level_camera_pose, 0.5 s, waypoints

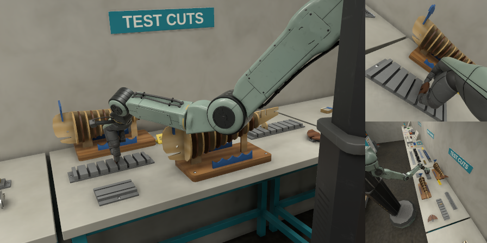R -268 452 1052, -3 100 6, -42 -7 90, 20, tips 20 29 148, 20 82 149, 8 53 77, -14 50 68. Base. Camera 1307, -2 31 95, 100 5 0
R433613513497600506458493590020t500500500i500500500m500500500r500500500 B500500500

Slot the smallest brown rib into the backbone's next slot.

R448601516497600507458493590005t502524494i503477493m500501499r500500499
